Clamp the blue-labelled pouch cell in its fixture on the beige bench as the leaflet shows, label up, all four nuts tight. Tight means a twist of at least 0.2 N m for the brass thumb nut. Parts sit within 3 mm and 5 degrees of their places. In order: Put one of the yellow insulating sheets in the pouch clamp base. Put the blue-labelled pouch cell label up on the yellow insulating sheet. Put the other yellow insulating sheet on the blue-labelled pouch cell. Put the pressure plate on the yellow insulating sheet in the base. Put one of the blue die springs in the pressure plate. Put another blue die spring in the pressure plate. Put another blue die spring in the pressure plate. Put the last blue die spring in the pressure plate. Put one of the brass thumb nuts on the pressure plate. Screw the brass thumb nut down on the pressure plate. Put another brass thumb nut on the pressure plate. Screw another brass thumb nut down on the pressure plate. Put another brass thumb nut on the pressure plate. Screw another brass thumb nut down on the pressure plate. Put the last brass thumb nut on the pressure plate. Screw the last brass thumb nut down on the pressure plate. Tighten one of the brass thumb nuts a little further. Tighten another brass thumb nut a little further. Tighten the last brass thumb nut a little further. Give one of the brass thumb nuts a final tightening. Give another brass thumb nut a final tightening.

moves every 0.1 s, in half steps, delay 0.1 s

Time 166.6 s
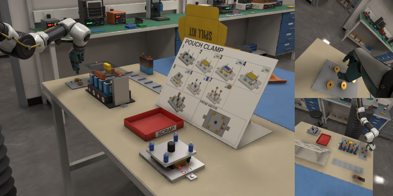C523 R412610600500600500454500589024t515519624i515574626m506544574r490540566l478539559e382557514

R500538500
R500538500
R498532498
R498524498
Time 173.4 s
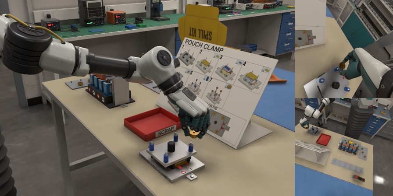C523 R529603426500600500590500457009t515531624i515567625m507545564r490543558l478542552e428538416

Rt500504499i500496499
Rm500499502r500499501l501499501
Rt501503499m500499503r500499503l501499502
Rr500499503l501499503
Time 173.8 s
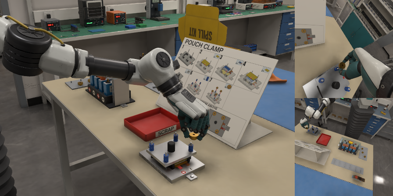C523 R529603426500600499590499457010t515531624i515568625m507544565r490542557l478541552e428538416

R494494502
hold
hold
Rt500504499i501496500m500500502
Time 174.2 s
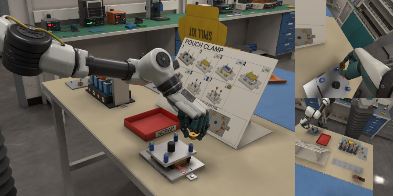C523 R529603426500600499590499457010t515531624i515567625m507544566r490542560l479540554e428538416

hold
hold
R492496501502500500500
R490498501
